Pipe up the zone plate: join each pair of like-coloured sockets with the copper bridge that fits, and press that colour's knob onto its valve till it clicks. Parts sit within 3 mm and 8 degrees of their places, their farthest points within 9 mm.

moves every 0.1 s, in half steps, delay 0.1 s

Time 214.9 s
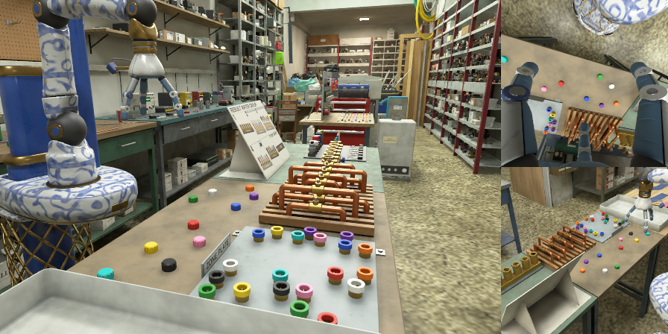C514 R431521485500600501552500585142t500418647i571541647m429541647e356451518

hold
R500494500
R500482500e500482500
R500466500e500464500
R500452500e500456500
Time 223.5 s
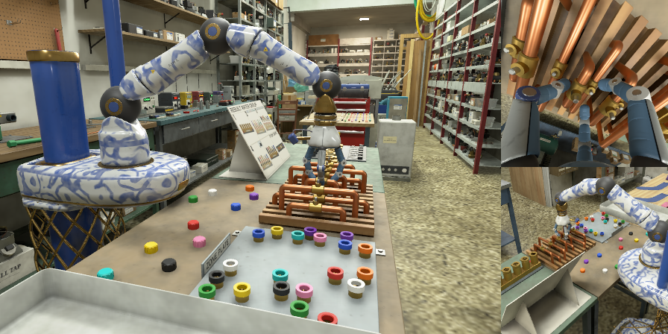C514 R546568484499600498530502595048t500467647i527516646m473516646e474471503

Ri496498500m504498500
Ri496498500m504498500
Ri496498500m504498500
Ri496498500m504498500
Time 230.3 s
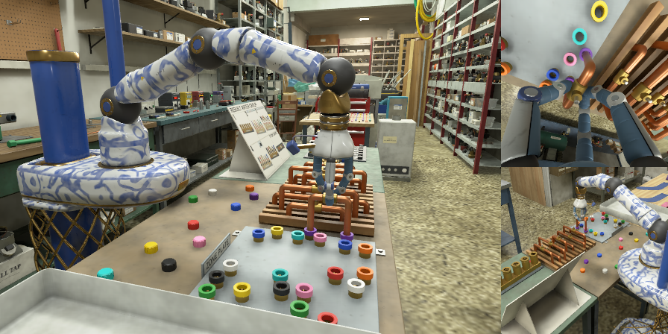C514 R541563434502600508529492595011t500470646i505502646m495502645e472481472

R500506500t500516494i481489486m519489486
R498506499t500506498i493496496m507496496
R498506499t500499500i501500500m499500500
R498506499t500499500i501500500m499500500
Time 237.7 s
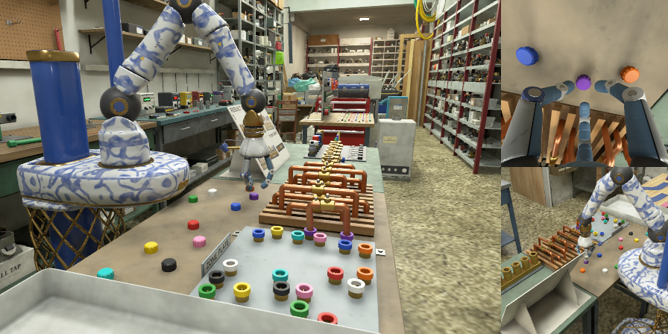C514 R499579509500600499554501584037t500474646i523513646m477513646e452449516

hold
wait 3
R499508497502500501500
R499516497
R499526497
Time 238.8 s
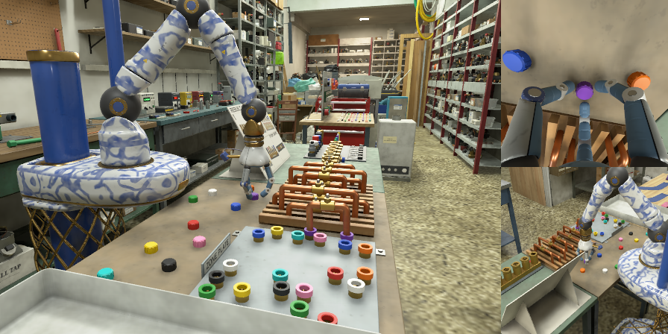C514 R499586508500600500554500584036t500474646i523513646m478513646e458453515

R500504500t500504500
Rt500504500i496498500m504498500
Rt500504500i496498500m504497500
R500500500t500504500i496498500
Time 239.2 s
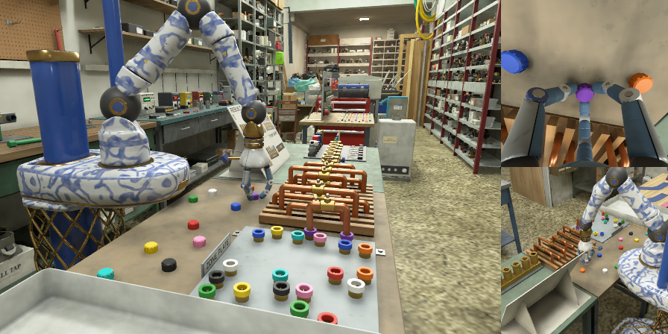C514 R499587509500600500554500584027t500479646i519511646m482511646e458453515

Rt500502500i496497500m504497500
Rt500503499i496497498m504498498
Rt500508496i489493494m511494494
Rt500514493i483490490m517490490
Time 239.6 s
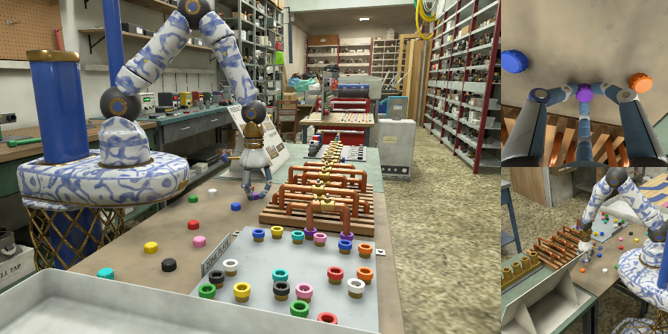C514 R499587509500600500554500584023t500480647i517510647m483510647e458453515

Rt500515493i482490490m518490490
Ri483490490
Ri483489490
R500498500
R500488500
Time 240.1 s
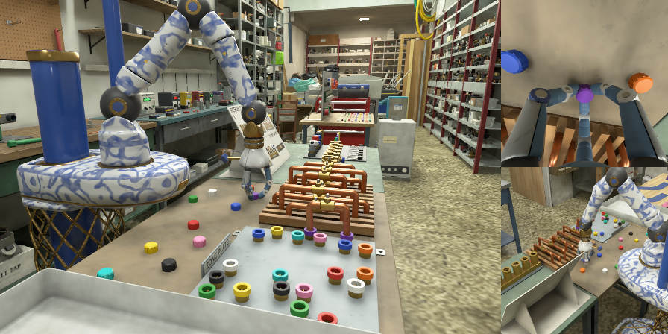C514 R499587509500600500554500584021t500482646i516510646m484509646e458453515

R499474497
R501458496
R504446491
R512436476
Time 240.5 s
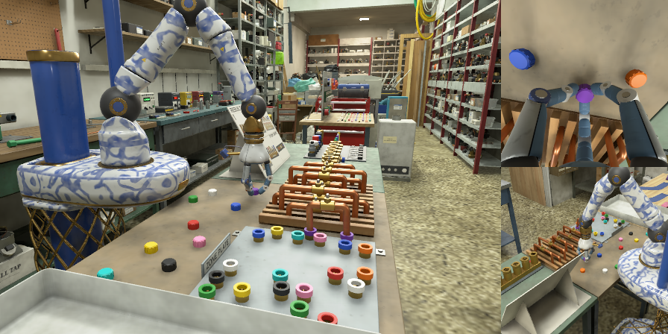C514 R499580508500600500554500584021t500482646i516510646m484509646e452449515

R521430459
R532432440
R540438425
R545450414
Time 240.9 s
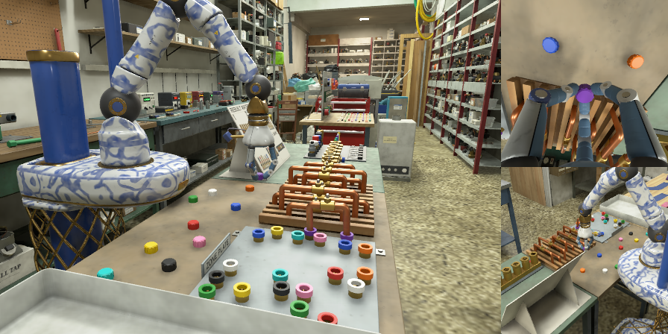C514 R505566498500600500554500584021t500482646i516510646m484509646e448445509

R548460409
R552468404e530520470
R553472403
R553476403
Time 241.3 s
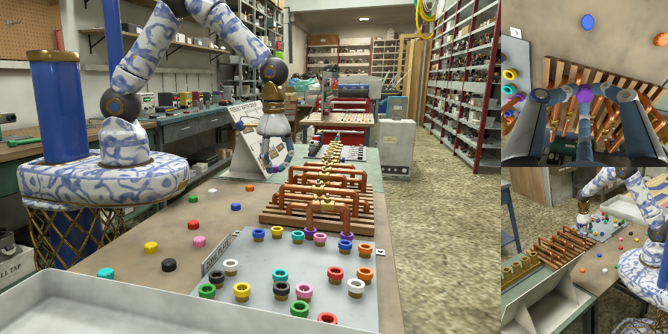C514 R514558481500600501554500584021t500482646i516510646m484509646e451447504

R551478402
R551480402
R553480403
R554482401
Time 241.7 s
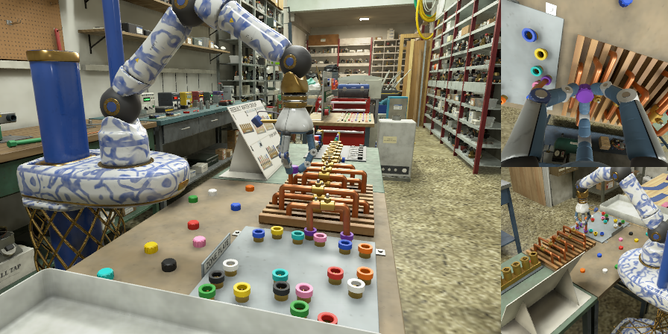C514 R526553457499600501554500584021t500482646i516510646m484509646e462458491

R553486403
R550490410
R543496423
R530502446
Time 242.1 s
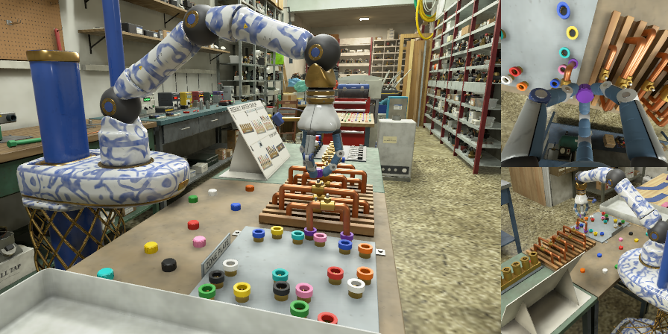C514 R536551439499600501554499584021t500482646i516510646m484509646e469469481

R518504466
R509502484
hold
hold
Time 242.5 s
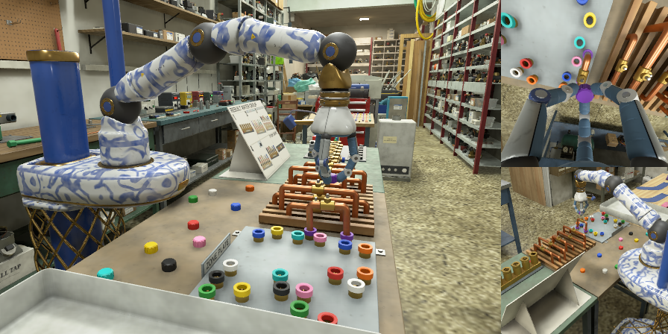C514 R540551431500600501553499585021t500482646i516510646m484509646e472478475

hold
hold
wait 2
R498502499501502498500
R495506497503502495500
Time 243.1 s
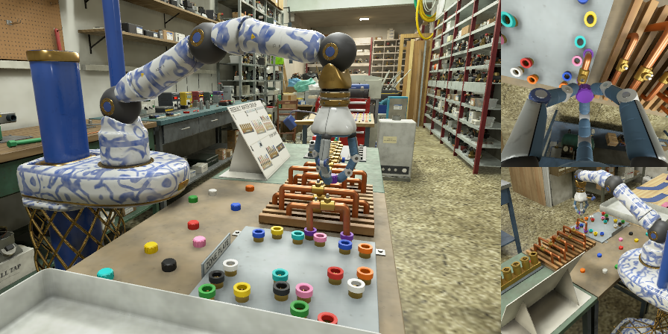C514 R540552431500600501554499584021t500482646i516510646m484509646e472478475

R492518494506500492500
R492526494506498492500
R495526497503500495500
R497522498
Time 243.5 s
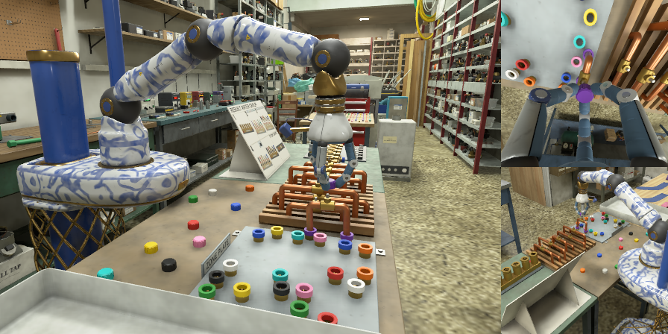C514 R539555430505600504554494584021t500482646i516510646m484509646e470476473

R500518500
R500514500
R502510501
R500508500
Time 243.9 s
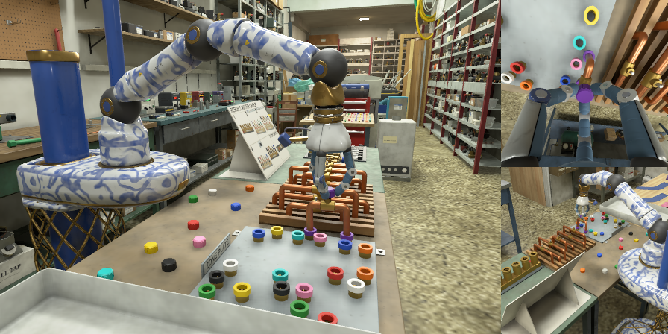C514 R539559430505600504554493584021t500482646i516510646m484509646e470477473

hold
R500502500
hold
hold
Rt500510495i487491493m513493493
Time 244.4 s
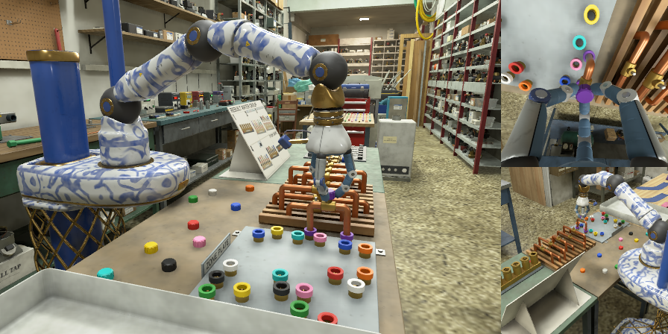C514 R539560430506600504554493584022t500481646i516510646m484509646e470477473

R500502500t500503499i496497498m505498498
Rt500499500i501500500m499500500
Rt500499500i501501500m499500500
Rt500498500i501501500m499501500
Rt500498500i502501500m499501500
Rt500495500i504502500m496503500
Ri504502500m495503500
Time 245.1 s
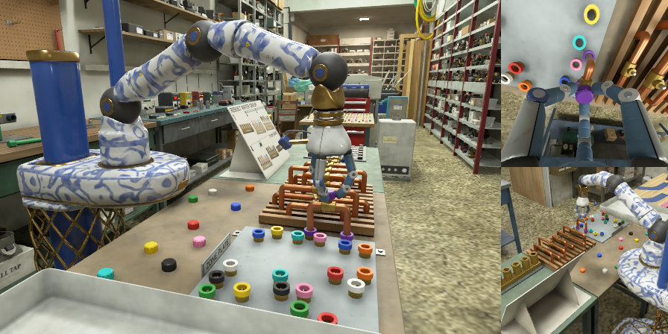C514 R539560430505600504554493584027t500478646i518511646m481511646e471477473

Rt500496500i504502500m496502500
hold
R500496500t500502500i498499500m502499500
R500482500t500504500i497498500m504498500
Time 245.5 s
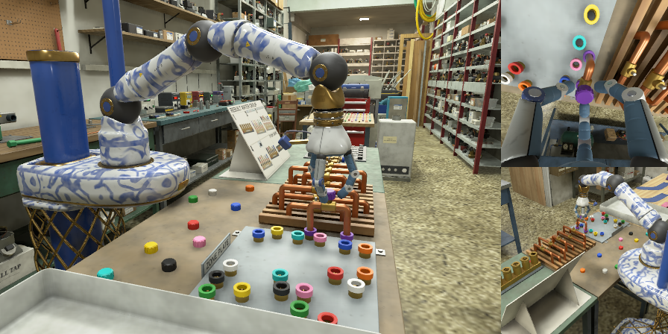C514 R539560430505600504554493584036t500474646i522513646m477513646e471477473

R498470499
R500472500t500504500i497498500m504498500
R502482501t500504500i497498500m504498500
R502492504t500504500i497498500m504498500
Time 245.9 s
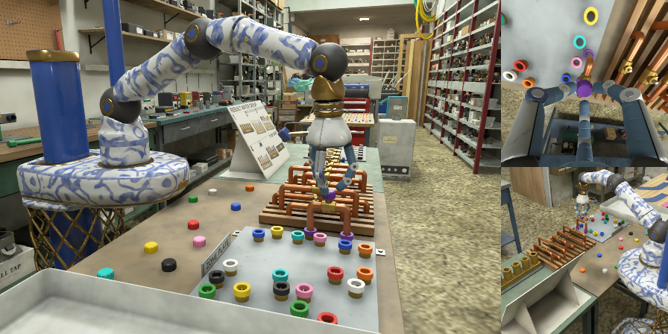C514 R539555430506600504554493584027t500479646i519511646m482511646e470476473

Rt500504500i497498500m504498500
Rt500504500i497498500m504498500
Rt500504500i497498500m504498500
Rt500504500i496498500m504497500
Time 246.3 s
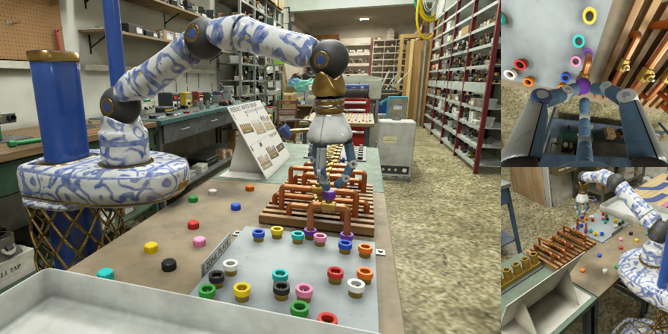C514 R539555430506600504554493584017t500484646i515509646m486508646e470475473

Rt500504500i496498500m504497500
Rt500504500i496498500m504497500
Rt500504500i496498500m504498500
Rt500504500i496498500m504498500
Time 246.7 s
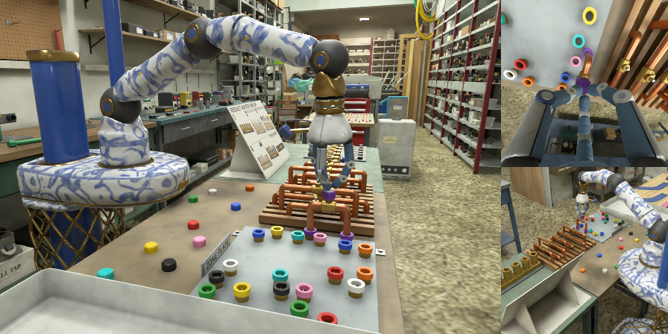C514 R539555430505600504554493584008t500489646i511507646m490505647e470476473

Rt500504500i496497500m505497500
Rt500504500i496497500
R501502498t500504500i496497500
R502502497t500503498i497498498m505497497
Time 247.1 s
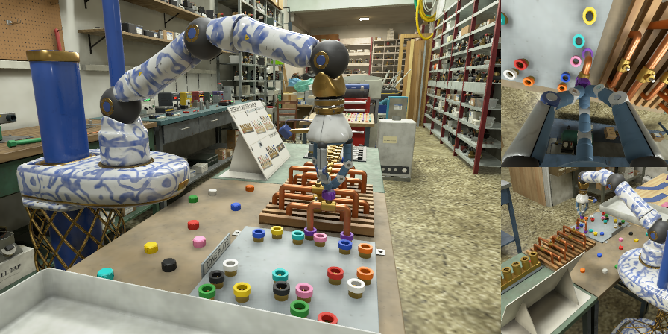C514 R539555430505600504554493584000t500492647i508505647m493504648e470476473

R502504497t500505498i494497497m508495496
R500506500
R501510503t500505498i494497497
R504516505t500512493i485492490m516491489
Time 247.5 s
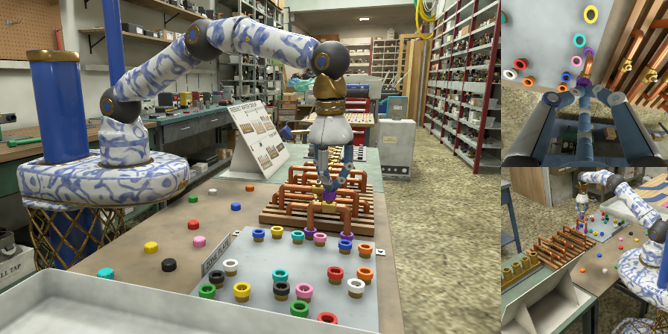C514 R540556430506600504554493584000t500493647i507504647m494504648e470476473

R505524506t500523485i472484478m529483476
R505530506t500531477i464479464m537478462
hold
Rt500529478
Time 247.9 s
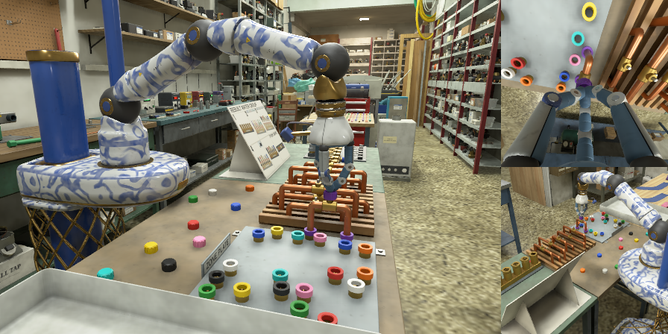C514 R540556431506600504554493584000t500495646i506503646m496504647e471477473

hold
Ri465480465
R500520500t500527479i467481467m534479465
R501500503500498500500t500512490i481489483m520487482
R499480512499498502500t500487499i506504497m493503497e499486519
R501470527495496504500t500474501i521513501m477512500
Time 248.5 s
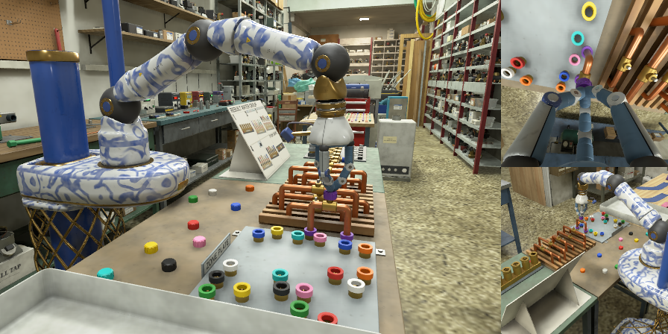C514 R541556431506600504553493584000t500494646i506503646m496503646e470476473

R503474548491492506500t500476502i521513502m477513501
R505488567487488508500
R505500584485486511500
R506508597482484512500
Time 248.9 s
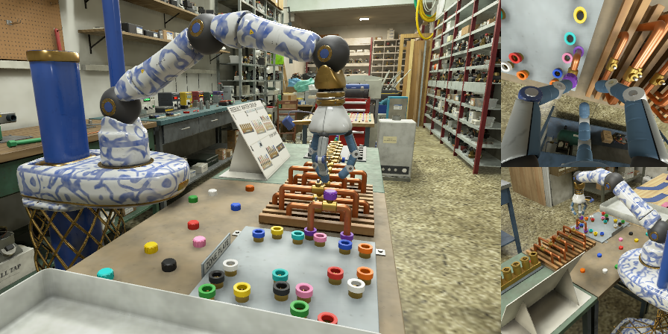C514 R541552442501600497548502588046t500468647i526515646m473515646e471470486

R507516602479484512500
R507522602479484512500
R507528599480484511500
R505532584484486509500
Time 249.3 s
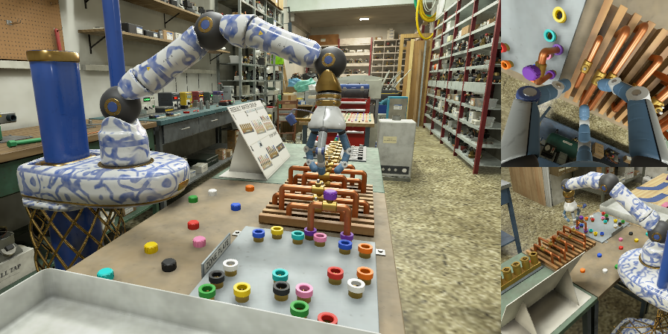C514 R542555463494598482536519591048t500468647i527516646m472516646e473469503

R504532564488490506500
R503528538493494503500
R500520517
R499510504499498502500
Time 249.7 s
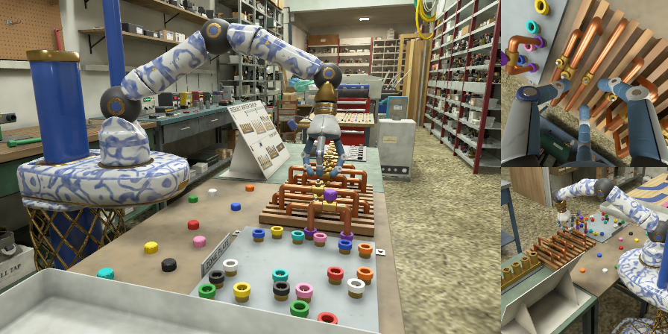C514 R543562475492596473529528592048t500468647i528516646m472516646e474471510

R500504500
R500502500500500500500
hold
hold
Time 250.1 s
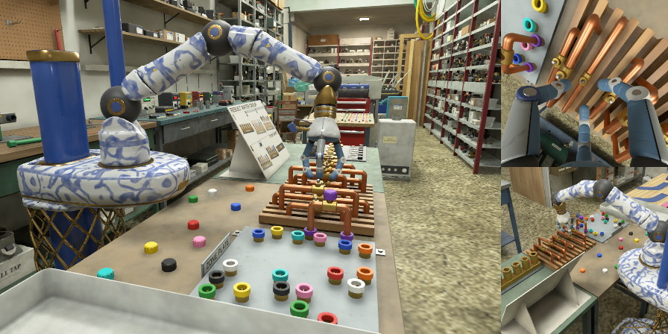C514 R543563475491596473528528592048t500468647i528516646m472516646e474471510

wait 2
R501508498500502500500
R501520498
R501538498
R500552500e515524510
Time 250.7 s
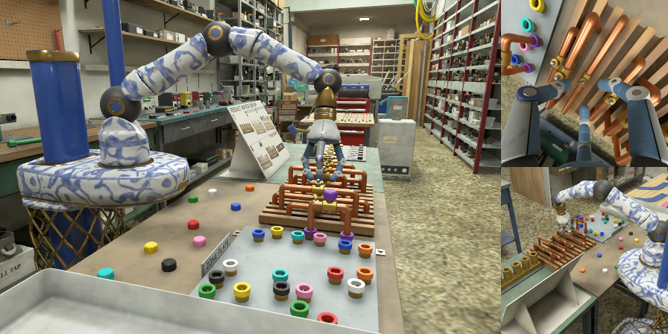C514 R543565475491596473529528591048t500468647i528516646m472516646e475473510

R502554501e515528510
R503546502498500499500
R501532503
R501520503
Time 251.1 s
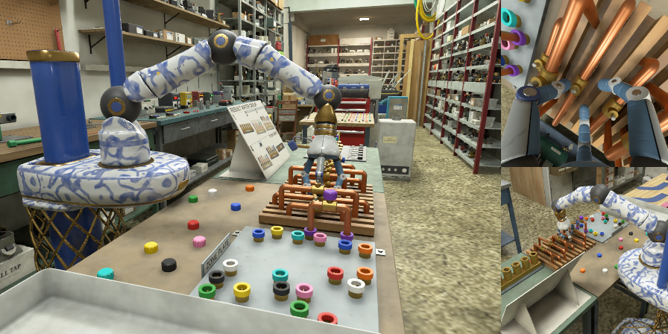C514 R544576475491596472529529591048t500468646i528516646m472516646e479479512

R501508503
hold
Rt500501500i498499501m501499501
Ri496498501m503498501
Rt500501500i496498500m504498500
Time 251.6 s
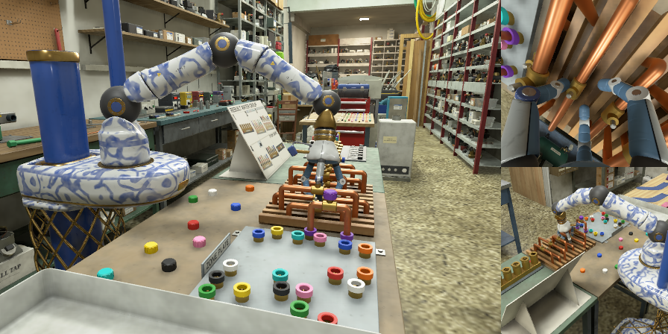C514 R544578475491596472529529591049t500466647i527515647m472516647e479479512

Ri495497500m505498500
Ri495497500m505498500
Ri495497500m505498500
Ri495497500m505497500
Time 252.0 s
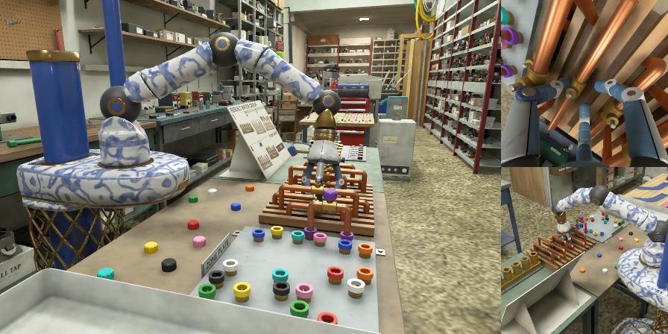C514 R544578476491596472529529591041t500466647i521512647m477513647e479479512

Ri495497500m505497500
Ri495497500m505497500
Ri495497500m505497500
Ri495497500m505497500
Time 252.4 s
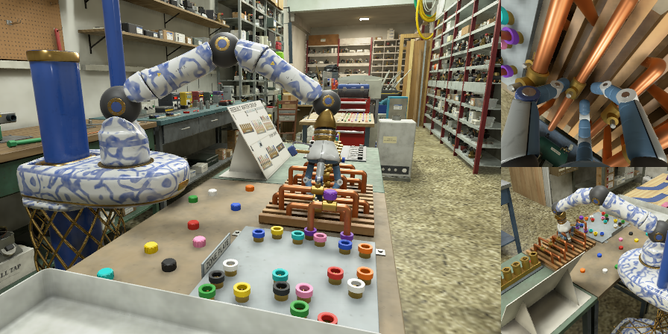C514 R544578476491596472529529591032t500466647i515509647m483510647e479479512

Ri495497500m505497500
Ri494497499m505497499
Ri494497499m505497499
Ri495497500m505497500
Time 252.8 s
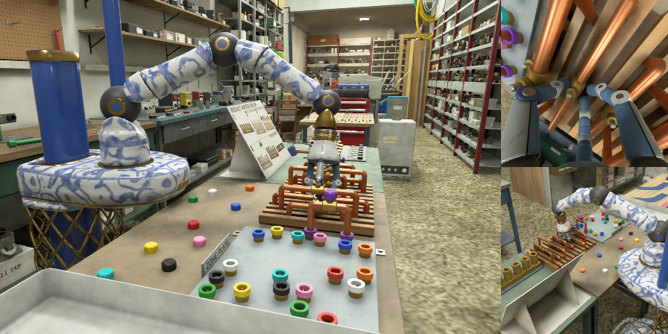C514 R544578476491596472529529591024t500466647i510506647m488507647e479479512

Ri496497500
Ri497498500m504497500
Rt500502499i498499499m502499499
Rt500508498i491496495m508496495
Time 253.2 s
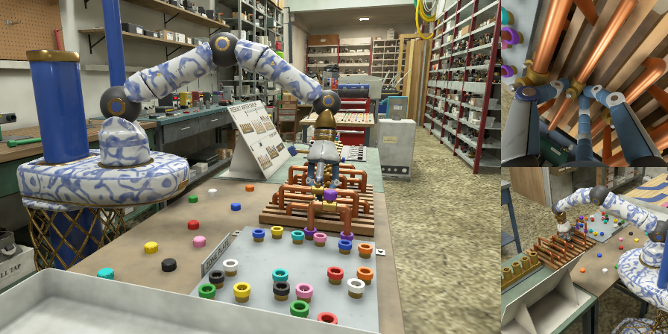C514 R544578476491596472529529591017t500466647i506503647m492504647e479479512

Rt500516495i483491487m517491488
Rt500522491i475486479m524487480
Rt500521491i475486478m525487480
R500500500t500521492i475486479
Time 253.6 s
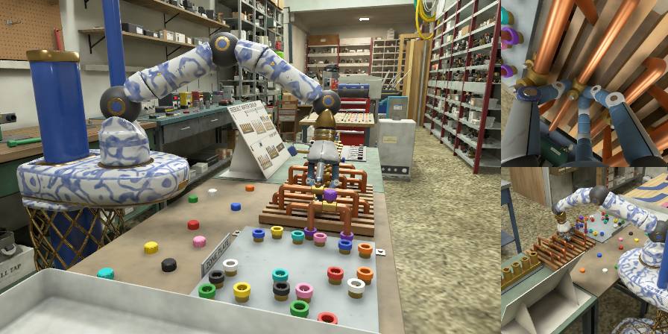C514 R544578475491596472529529591012t500470646i504502646m494502645e479479512

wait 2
R500488500
R499474502
R499456502
R498442499
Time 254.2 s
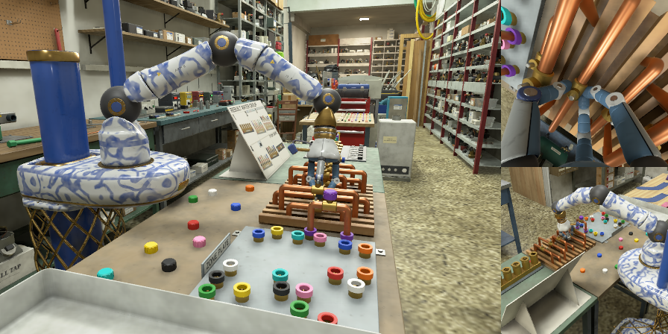C514 R544575476491596472529529591011t500470646i504502646m494502645e477477512

R498424496500502500500
R494412491500506500500
R488416479500514500500
R481428465502522501500
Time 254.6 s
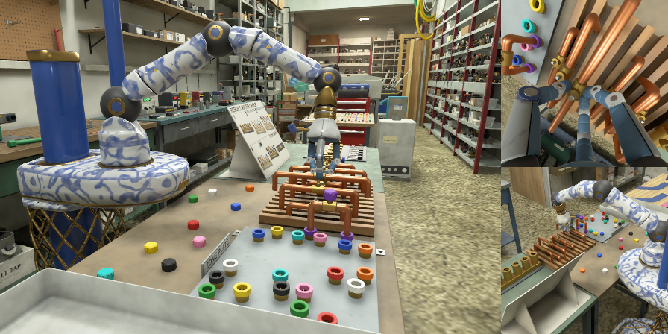C514 R543561475491596473531529591011t500470646i504502646m494502645e474471511

R477448452502530501500
R473466445503536499500
R469482440503538499500
R467494438501538498500
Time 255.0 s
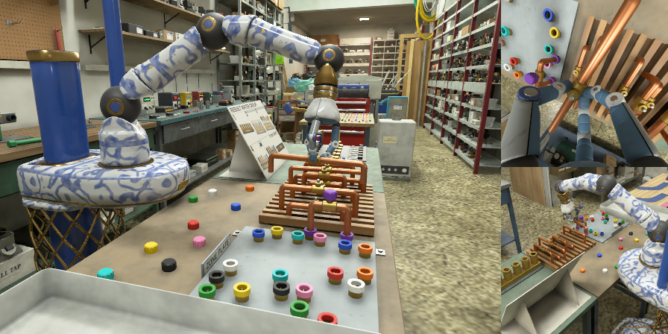C514 R538549466486596477549527583011t500470646i504502646m494502645e472467506

R469502440500538500500
R470506438500540500500
R468508437501540498500
R467508438501538498500e504510469
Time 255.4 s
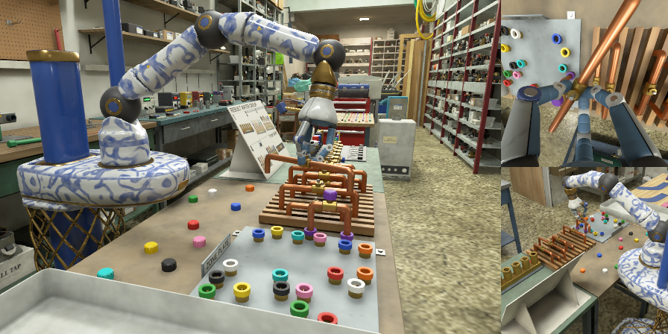C514 R531549451480597483574526563011t500470646i504502646m494502645e472468497

R467506438501538498500e504512469
R469508440501538498500
R468508437501538498500
R468508437501538498500
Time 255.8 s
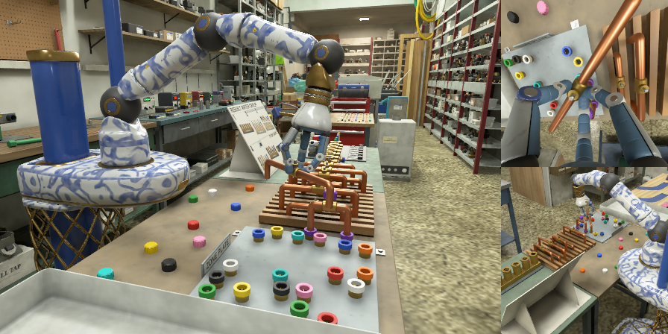C514 R524551438478597490589524539011t500470646i504502646m494502645e472471489

R469510440501540498500
R469512440499540497500
R467516438499538497500
R467520438501538498500
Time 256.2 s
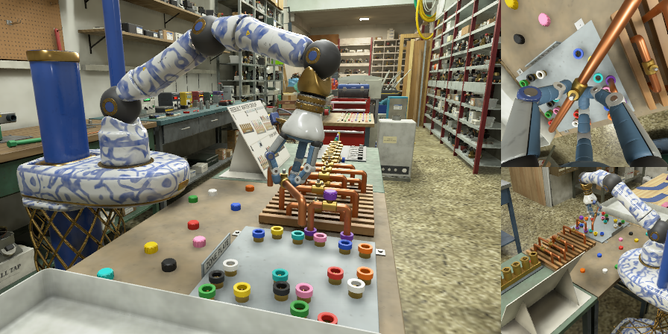C514 R518553427477597497596523515011t500470646i504502646m494502645e472473482

R467528438501538498500
R469534440498538499500
R471540443498536499500
R475540451499530497500
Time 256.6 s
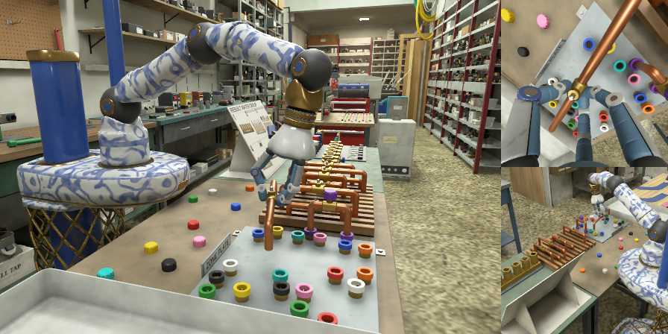C514 R510560412479598504596522484011t500470646i504502646m494502645e471481469

R482534466499520497500
R489522480498512499500
R496510492
R498502496500502500500
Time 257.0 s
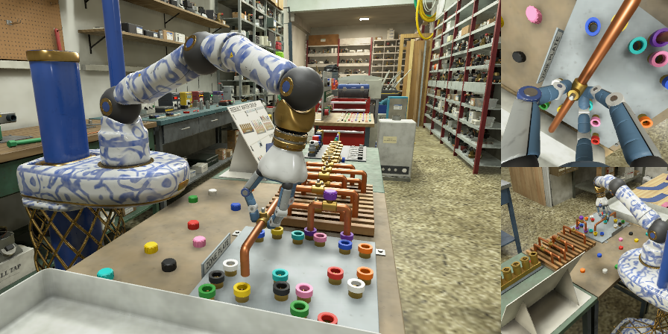C514 R506567406480598506593521471011t500470646i504502646m494502645e470485465

R500498500
hold
hold
hold
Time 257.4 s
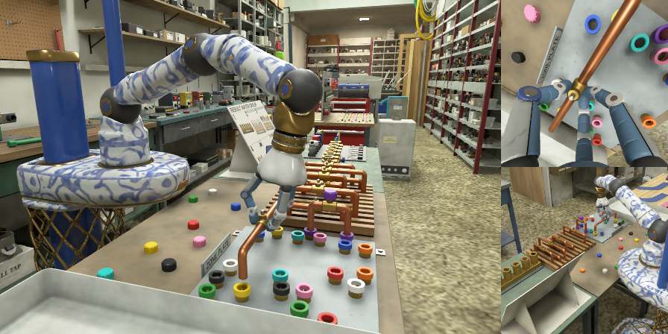C514 R506567406480598507593521471011t500470646i504502646m494502645e470485464

hold
R498500499496500502500
R499504497492500504500
R501510498492500504500
R500516500495500504500
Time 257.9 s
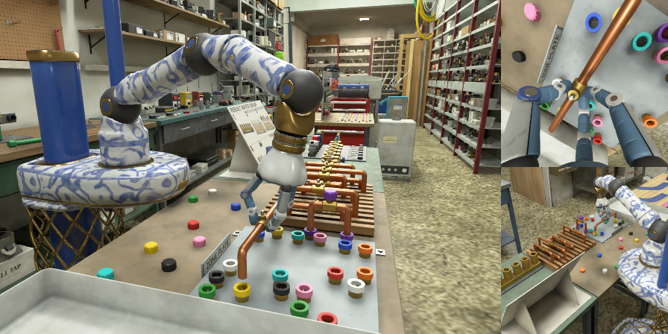C514 R506568405479598504593521470011t500470646i504502646m494502645e471485465

R500514500
R500512500
R500510500
R500508500
